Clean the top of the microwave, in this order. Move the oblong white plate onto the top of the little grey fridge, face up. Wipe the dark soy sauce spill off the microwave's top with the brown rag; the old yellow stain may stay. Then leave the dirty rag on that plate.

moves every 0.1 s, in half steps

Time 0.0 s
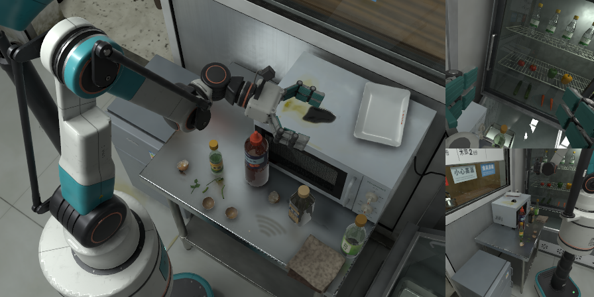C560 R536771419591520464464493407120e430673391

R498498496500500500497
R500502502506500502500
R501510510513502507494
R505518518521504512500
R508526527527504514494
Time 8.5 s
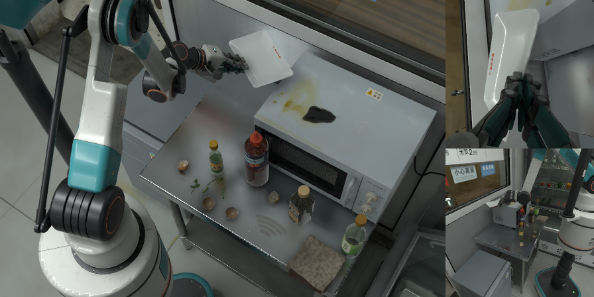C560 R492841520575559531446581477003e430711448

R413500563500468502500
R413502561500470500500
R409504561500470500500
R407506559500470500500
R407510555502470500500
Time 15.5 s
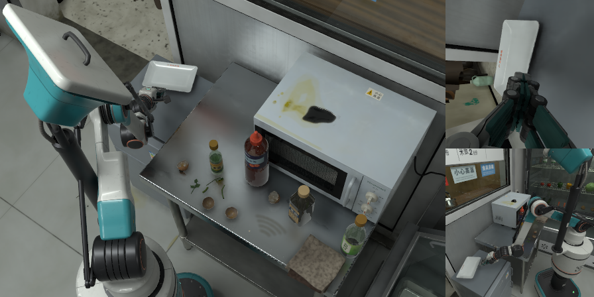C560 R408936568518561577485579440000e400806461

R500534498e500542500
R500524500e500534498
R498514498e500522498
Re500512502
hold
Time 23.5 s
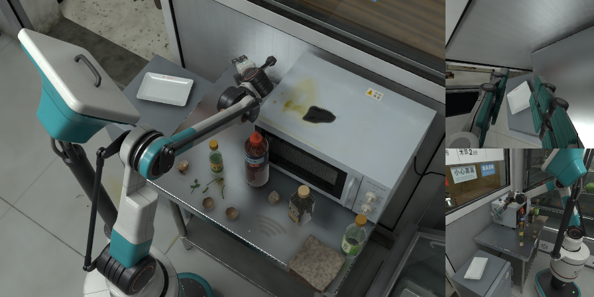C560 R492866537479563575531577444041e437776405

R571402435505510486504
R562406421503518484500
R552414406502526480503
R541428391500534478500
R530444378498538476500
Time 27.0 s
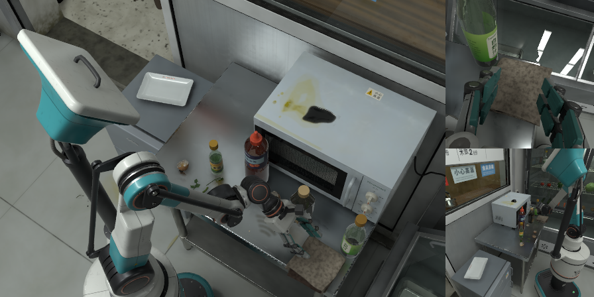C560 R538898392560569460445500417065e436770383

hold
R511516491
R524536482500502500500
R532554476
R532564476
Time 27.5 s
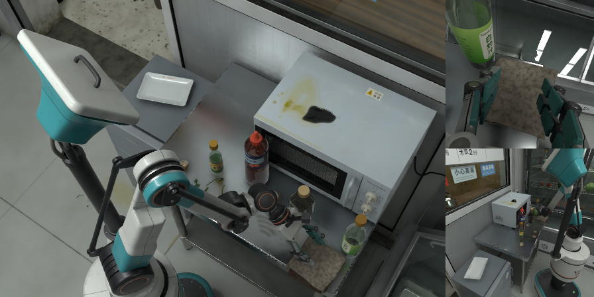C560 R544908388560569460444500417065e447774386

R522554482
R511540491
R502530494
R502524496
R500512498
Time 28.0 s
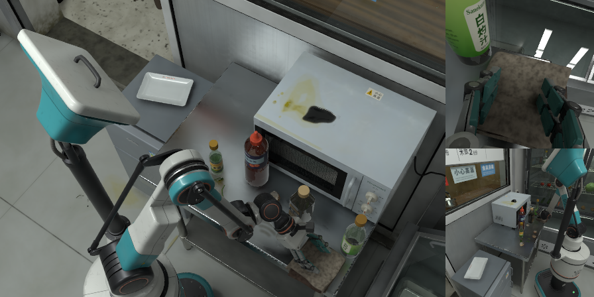C560 R547918386560569460444500417066e460782390

R500504498
R500504498500502500490
R500502498500502500490
R500502498500500502490
R502504498502500502490
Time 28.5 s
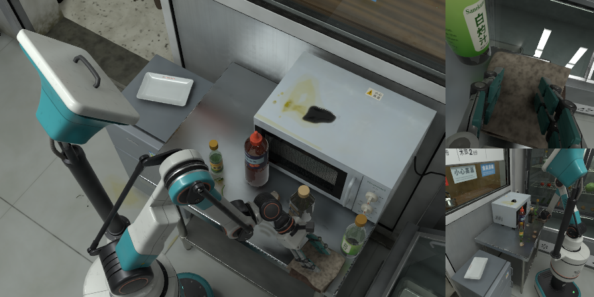C560 R547918386560569459444500417053e460782390

R502504498502500500490
R500504498500500500490
R500504498500500500490
R500506498500500500490
R500506498500500500490
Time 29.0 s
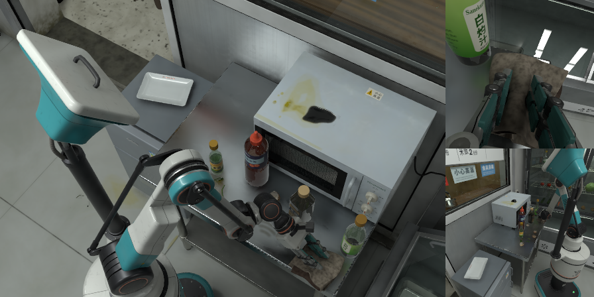C560 R547918386560569459444500417032e460782390

R500504498502500502490
R500504498502500502490
R500506498500500500490
R500504500500500500490
R500504498502500500490
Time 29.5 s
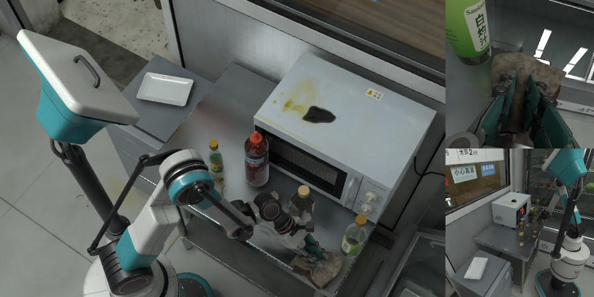C560 R547917386560569459444500417019e460782390

R500506498502500500490
R500504498500500502491
R500504498500500502491
R500504498500500500491
hold
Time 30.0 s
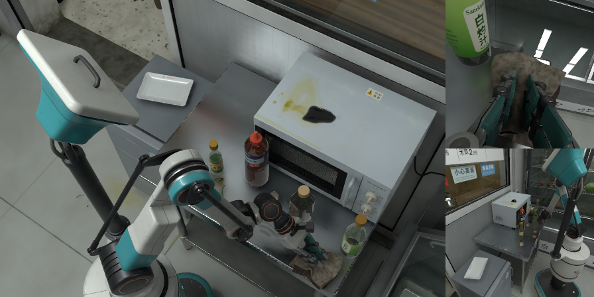C560 R547918386560569460444500417017e460782390

hold
hold
R498486500
R494464500
R484440499500498500500
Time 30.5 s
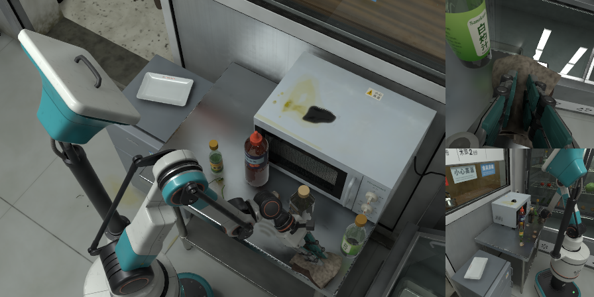C560 R546912386560569460444500417016e456779389

R474420500500496498500
R462408503498494496500
R453402506496492494500
R451402512496490494500
R451404516496488494500
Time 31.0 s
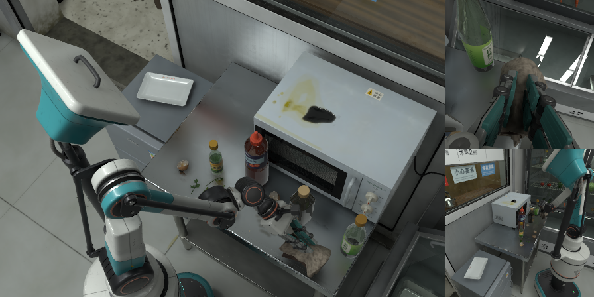C560 R535887389564567463450500414016e426767377

R452406522496486494500
R455406531498484494500
R465406541498480496500
R474408552498478496500
R485412561498478496500
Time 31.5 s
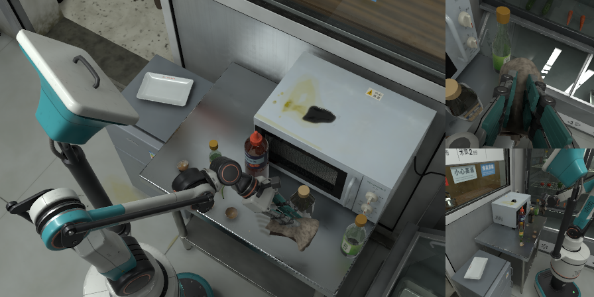C560 R525862400571564472464500407016e396765359

R492416570500478498500
R500420576500476498500
R506424579500476498500
R509428583500476500500
R511432587500474500500
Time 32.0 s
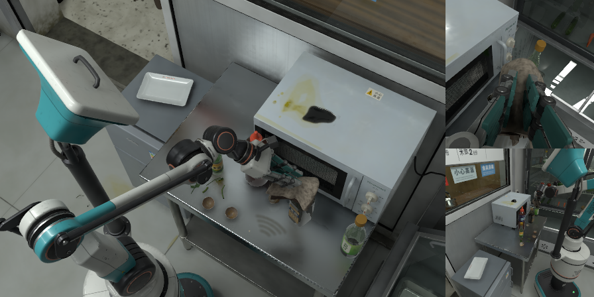C560 R526841422575565487484499401016e392767353

R511436591502474500500
R509440593502474498500
R504448597500472498500
R500456600500472498500
R496466604502472498500
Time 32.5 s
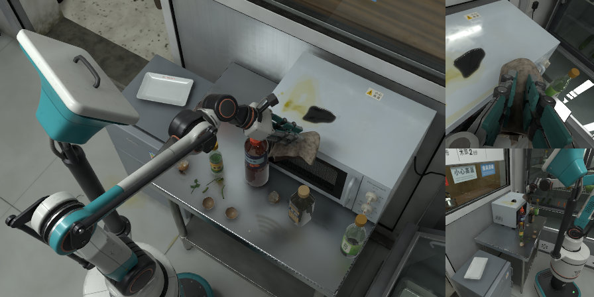C560 R528829446576564503505499400016e398765357

R495478608502470500500
R495488608500470500500
R499496608502470500500
R504506607502472500500
R506514599500474502500
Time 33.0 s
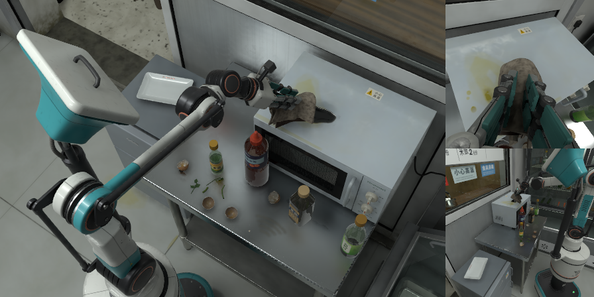C560 R528828478572565524532499405016e408765368

R508524573500480502500
R509528541502488500500
R505516516
hold
hold
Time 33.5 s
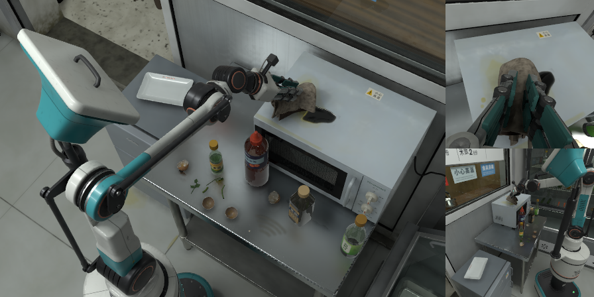C560 R530833487570565529538500408016e413765375

R498496498500498500500
hold
R498498498500498500500
hold
hold
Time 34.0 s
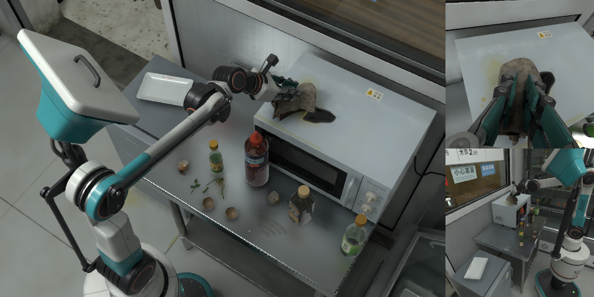C560 R530833487570565530539500408016e413765375

hold
hold
hold
R509520493
R519546485
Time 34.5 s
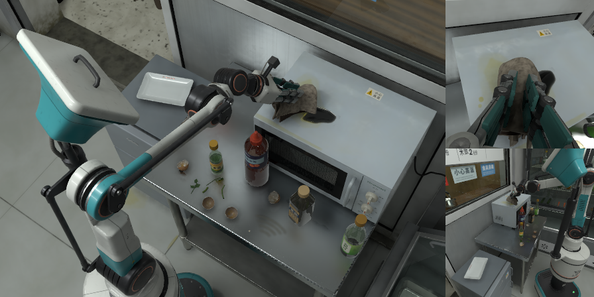C560 R532836486570565530539500408016e414765376

R530560478
R538556473
R553534464
R570512455
R586510451
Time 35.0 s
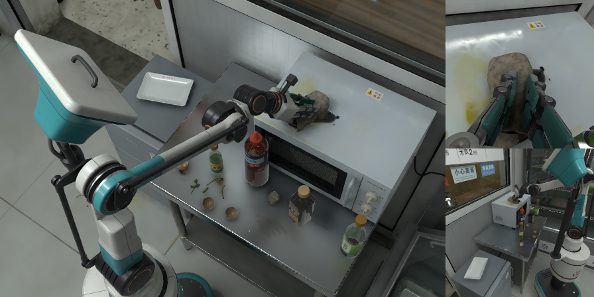C560 R543845479569565532540502408016e419766379

R588510451
R588510455
R585510465
R566510501
R537510541
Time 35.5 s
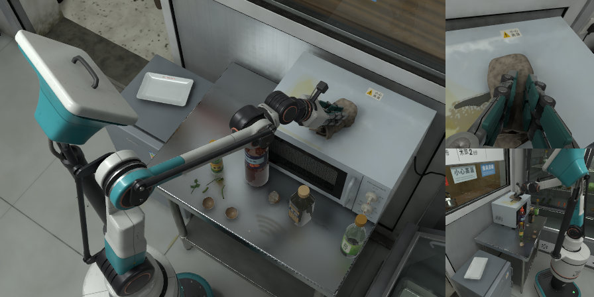C560 R563845472568566531540502408016e429768383

R491510558
R449508558
R423504554
R414502549
R413504537
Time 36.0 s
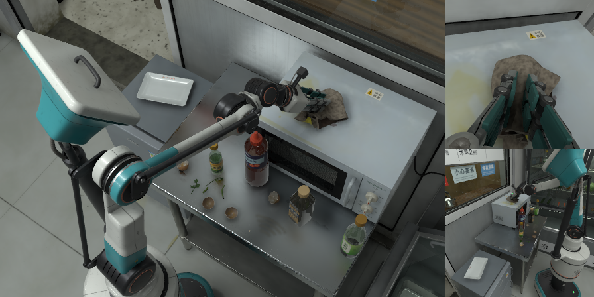C560 R549846486571564530539499408016e426768386

R426504518
R477502486
R531504458
R565504445
R579502446
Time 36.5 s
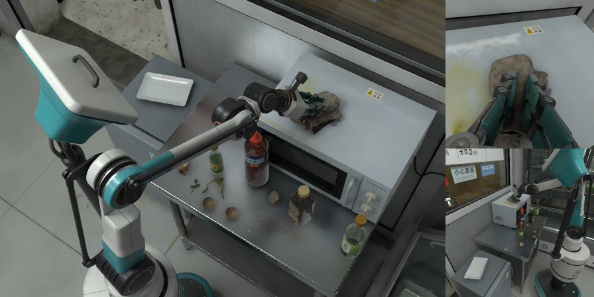C560 R550846481569565531540501408016e424767383

R580502450
R580496452
R574474454
R565448461
R550422474
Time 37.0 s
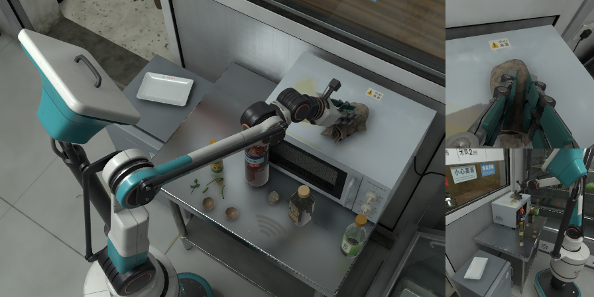C560 R572839469569566530540500408016e431769384

R537412491500504498500
R513436533500512500500
R494468576500518500500
R486488579498516500500
R485494557500512500500
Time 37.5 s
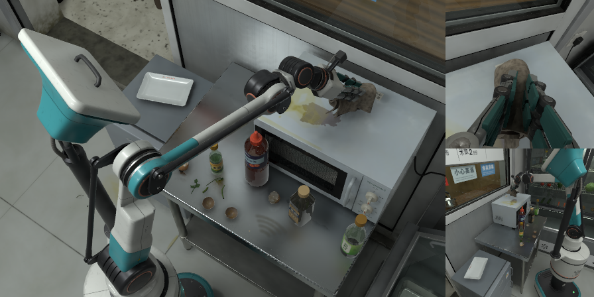C560 R574828483571567521529499404016e436771390

R492494525
hold
hold
R496496498500502500500
hold
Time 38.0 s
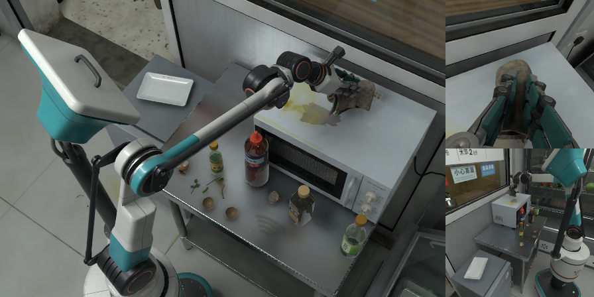C560 R573827485572567520527500404016e436772392

R498496498500502500500
hold
hold
hold
R496498498500502500500
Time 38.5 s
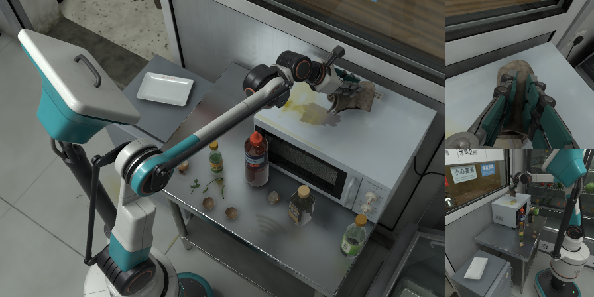C560 R574827484572567520527500404016e437772392

hold
R498496498
hold
hold
hold
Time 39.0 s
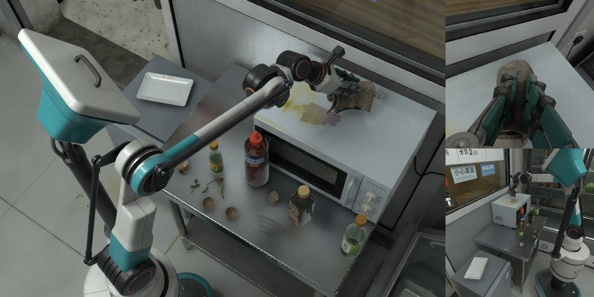C560 R573827485572567520527500404016e437772392

hold
hold
hold
hold
hold
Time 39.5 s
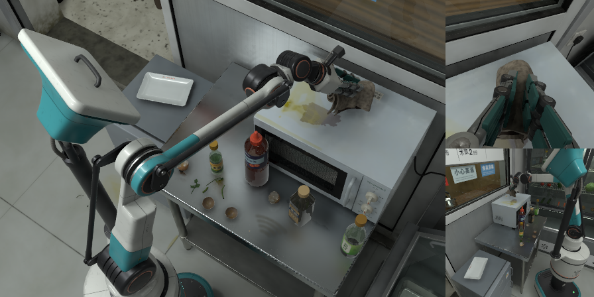C560 R573827485572567520527500404016e437772392

hold
hold
hold
hold
hold
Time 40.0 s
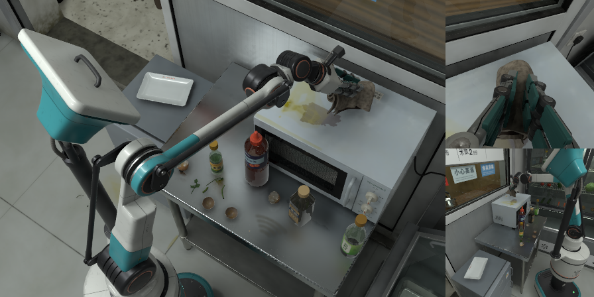C560 R573827485572567520527500404016e437772392

hold
hold
hold
hold
hold
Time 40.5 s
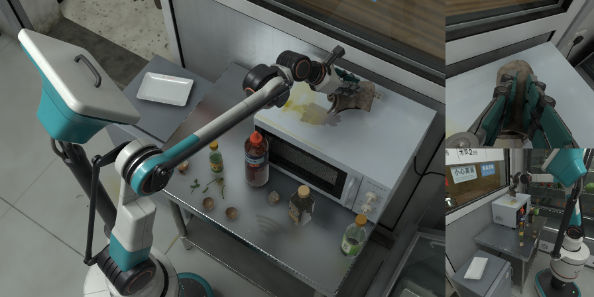C560 R573827485572567520527500404016e437772392

hold
hold
R488496521500506500500
R478496550500512500500
R464496573500516500500
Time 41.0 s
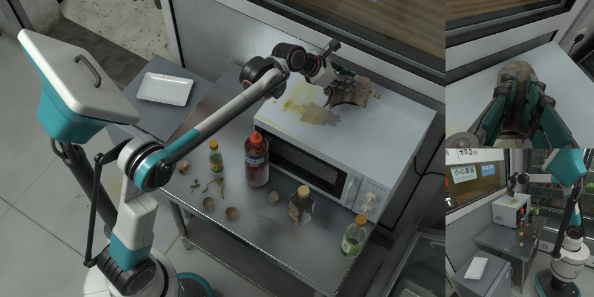C560 R571827490572567517523500403016e438773396

R451494584500518500500
R441490584500516500500
R434490579500514500500
R428488573500512500500
R424490570500512498500
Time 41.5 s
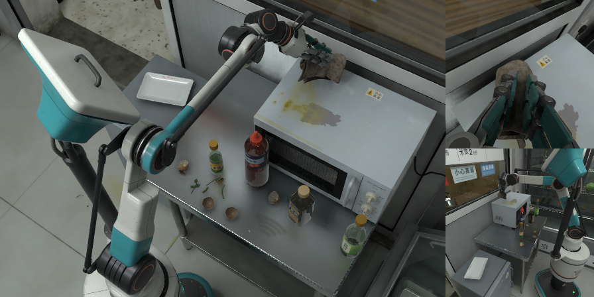C560 R553826515574567506508500400016e437778409

R421492566502510498500
R417496564
R415500559500504500500
R413504557
R413512555500500498500
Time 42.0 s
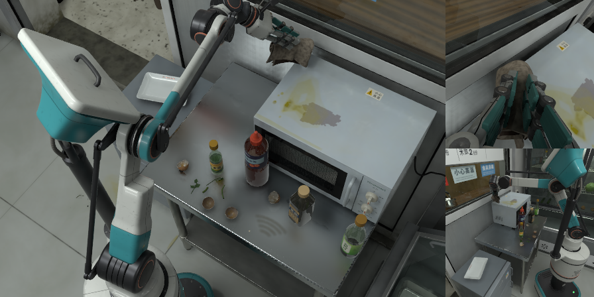C560 R529826533575566503504500400016e432782419

R414522553500496498500
R418532552500494498500
R420542552500492500500
R424552548500488500500
R428558544500486500500
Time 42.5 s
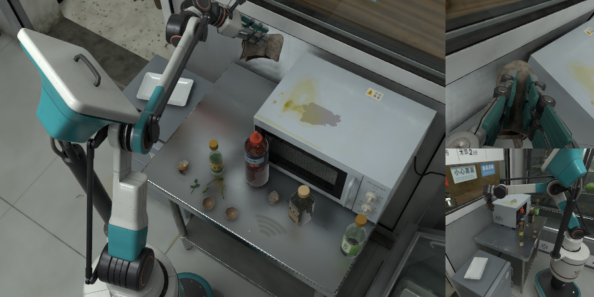C560 R507839548576564510513500401016e425784425

R433562541500484500500
R435566541500482502500
R435570539500480502500
R435572535500478502500
R433574533500476502500
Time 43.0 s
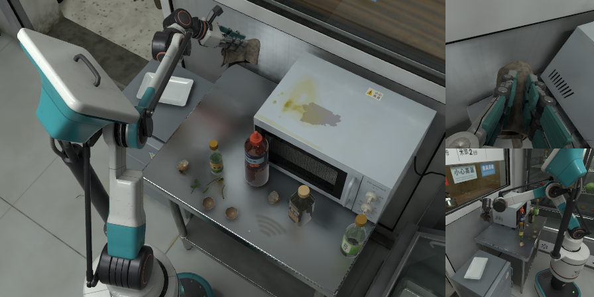C560 R489859559573565523531499405016e420786430

R433572531502474500500
R431570531502472500500
R430570529500470502500
R426568528498470502500
R424564526500468502500
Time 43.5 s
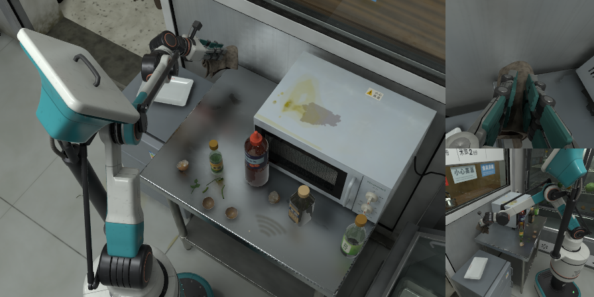C560 R472878567566564540552499415015e416789434

R420562526500466502500
R418560524500466500500
R414556523500466500500
R412552523500466502500
R410552521500466502500
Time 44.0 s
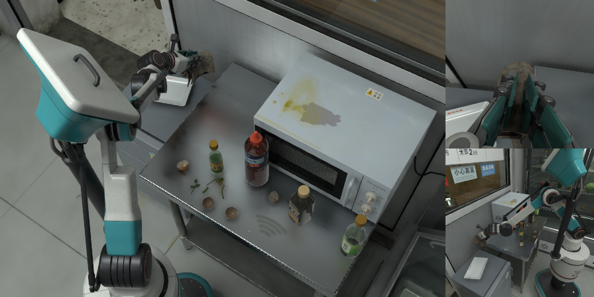C560 R446897575548564559578500437015e411793439

R410552519500464502500
R410550519500464502500
R410550519500466500500
R410554519500466500500
R412556517500466502500
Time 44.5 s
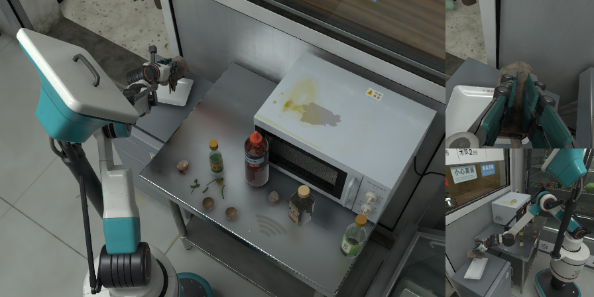C560 R423912580530564571592499462015e406800445

R419562514500468502500
R429566510500472500500
R453558506500480500500
R476544504498490502500
R490522499498496502500
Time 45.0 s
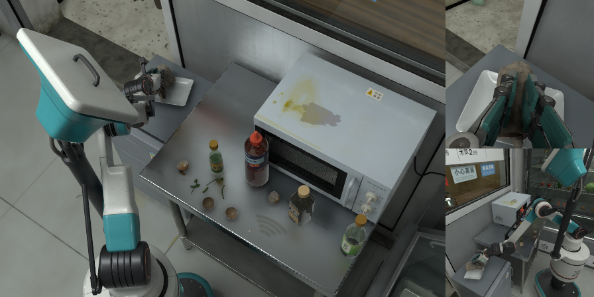C560 R407929584514564575598500482015e403810453

R496504498
R498496498500498500500
hold
R500498498500498500500
hold
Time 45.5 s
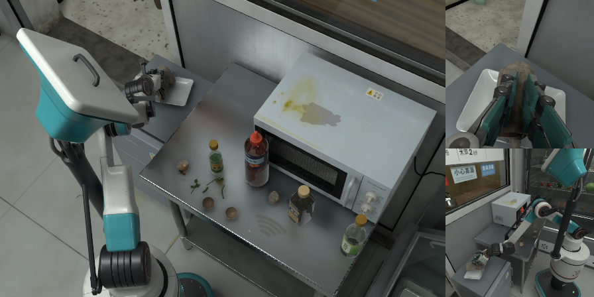C560 R407930583514565575598500482015e403811453

hold
R498496498500498500500
hold
hold
hold
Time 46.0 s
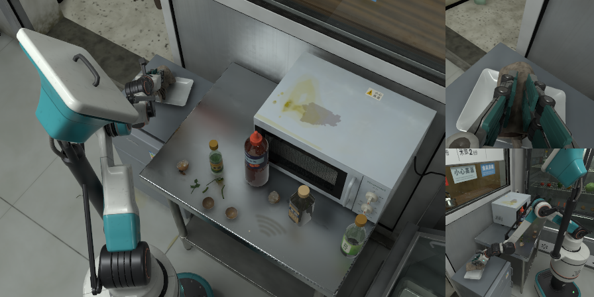C560 R407930583513565575598500483015e403811453

hold
hold
hold
hold
hold
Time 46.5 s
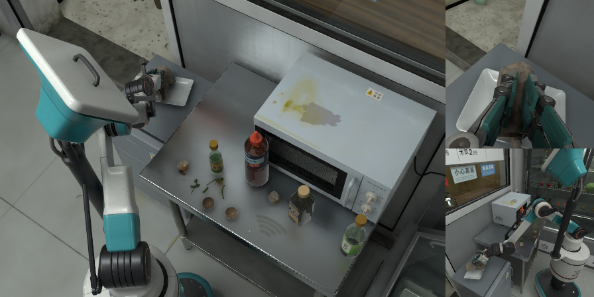C560 R407930583513565575598500483015e403811453

R498518500
R498540500
R498550498
R498548496500498500500
R498542498
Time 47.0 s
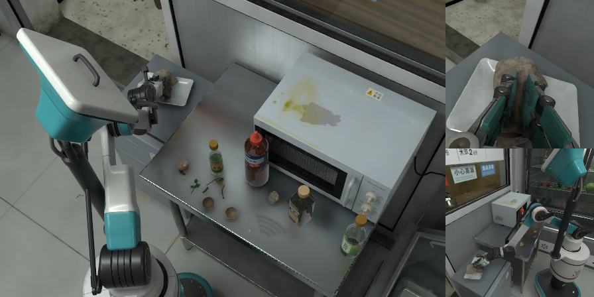C560 R407941583513564576599500483015e403818458

R500532498
R500516498
R498506498
hold
hold
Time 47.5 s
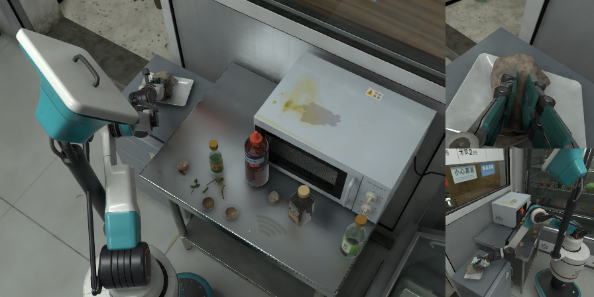C560 R407944583513564576599500483015e403821460

hold
R498498498500498500500
hold
hold
R500500500
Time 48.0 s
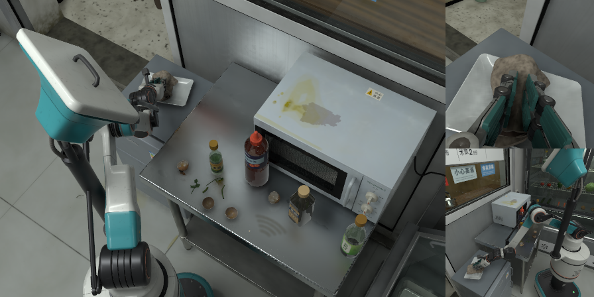C560 R407944583513564576599500484015e403821460

R498496498
hold
hold
hold
R498496498
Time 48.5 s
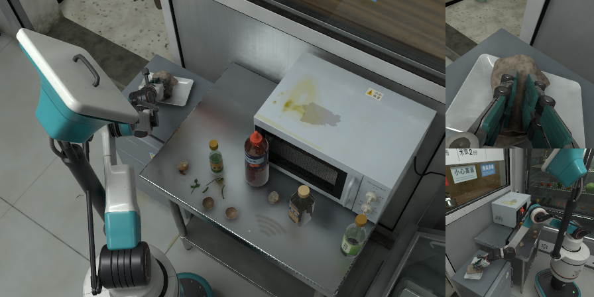C560 R407943583513564576599500484015e403821459

hold
hold
hold
R500498498500500500540
R500498498500500500540
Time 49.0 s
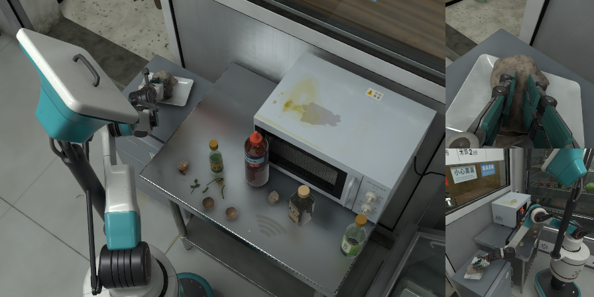C560 R407943583513564576599500483025e403821459

R498498500500500500540
R498498500500500500528
hold
hold
hold
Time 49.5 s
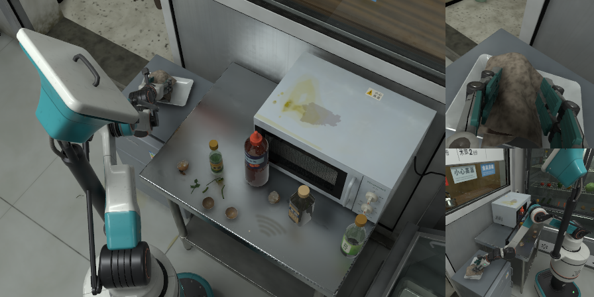C560 R407943583513564576599500483062e403821459

R498488498
R498474496498502500500
R497452490
R496432480498500500506
R492416469496500500500
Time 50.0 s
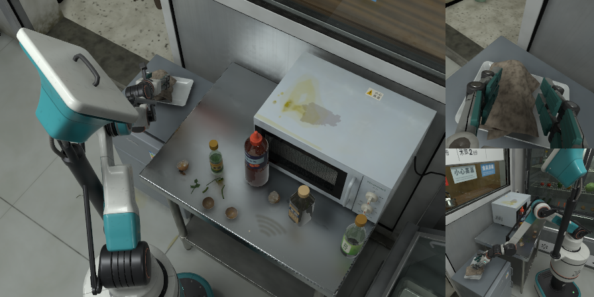C560 R407932580513565574598500483062e403812454

R491408459494500502508
R491420461
R494442469498500500500
R495468484498500500500
R499488492
